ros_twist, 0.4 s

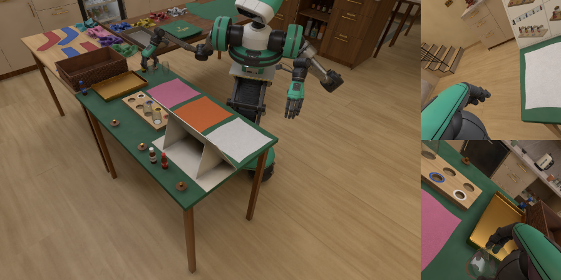R 159 -645 921, -1 0 -100, 85 -53 0, 46, tips 15 16 124, 24 76 125, 6 76 125, -10 42 57, -22 42 51. L 461 241 993, 0 0 -100, -100 0 0, 96, tips 15 12 123, 21 -106 124, 4 -106 125, -12 -107 122, -28 -104 102. Base. Camera 1596 145 1792, -70 -18 -69, -27 96 2

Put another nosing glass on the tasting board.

right_twist: {linear: {x: 0.141, y: 0.042, z: 0.044}, angular: {x: 0.00, y: -0.01, z: 0.09}}
right_gripper: {position: 0.031}
right_thumb: {thumb_x: 0.000, thumb_y: 0.000, thumb_z: 0.000}
right_index: {index_x: 0.000, index_y: 0.000, index_z: 0.000}
right_middle: {middle_x: 0.000, middle_y: 0.000, middle_z: 0.000}
right_ring: {ring_x: 0.000, ring_y: 0.000, ring_z: 0.000}
right_little: {little_x: 0.000, little_y: 0.000, little_z: 0.000}
left_twist: {linear: {x: 0.000, y: 0.000, z: 0.000}, angular: {x: 0.00, y: 0.00, z: 0.00}}
left_gripper: {position: 0.096}
left_thumb: {thumb_x: 0.000, thumb_y: 0.000, thumb_z: 0.000}
left_index: {index_x: 0.000, index_y: 0.000, index_z: 0.000}
left_middle: {middle_x: 0.000, middle_y: 0.000, middle_z: 0.000}
left_ring: {ring_x: 0.000, ring_y: 0.000, ring_z: 0.000}
left_little: {little_x: 0.000, little_y: 0.000, little_z: 0.000}
cmd_vel: {linear: {x: 0.000, y: 0.000}, angular: {z: 0.000}}
